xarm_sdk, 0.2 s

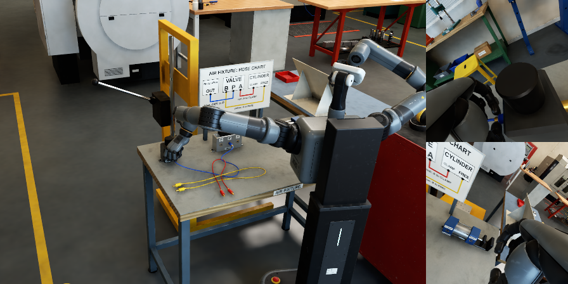R 405 -152 362, -2 4 -100, 100 7 -2, 12, tips 17 26 107, 26 67 109, 6 44 75, -13 40 67. L 357 632 32, 9 1 -100, 63 -77 5, 2, tips 17 -33 107, 25 -59 109, 6 -44 72, -13 -41 64. Base. Camera -1378 714 1070, 87 -14 -48, -14 -99 3
right.set_servo_cartesian([405.0, -151.6, 361.5, -179.1, -2.5, 93.8])
right.set_gripper_position(109)
right.move_thumb(17.4, 26.3, 107.1)
right.move_index(25.8, 66.6, 108.7)
right.move_middle(5.6, 43.7, 74.8)
right.move_ring(-13.1, 40.4, 66.6)
left.set_servo_cartesian([356.8, 632.1, 32.0, 177.2, -4.6, 39.6])
left.set_gripper_position(22)
left.move_thumb(17.0, -32.9, 107.1)
left.move_index(25.1, -59.5, 108.8)
left.move_middle(5.6, -44.3, 72.4)
left.move_ring(-13.2, -40.6, 63.7)
base.move(0.0, 0.0, 0.0)

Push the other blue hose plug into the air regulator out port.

right.set_servo_cartesian([405.1, -151.4, 361.5, -179.1, -2.5, 93.8])
right.set_gripper_position(110)
right.move_thumb(17.5, 26.2, 107.2)
right.move_index(25.5, 66.7, 108.8)
right.move_middle(5.6, 43.7, 74.1)
right.move_ring(-13.1, 40.4, 66.7)
left.set_servo_cartesian([356.9, 632.5, 32.0, 177.2, -4.6, 39.6])
left.set_gripper_position(57)
left.move_thumb(17.1, -30.0, 107.6)
left.move_index(25.7, -61.9, 108.9)
left.move_middle(5.6, -44.1, 74.5)
left.move_ring(-13.4, -40.7, 65.8)
base.move(0.1, 0.0, 0.0)
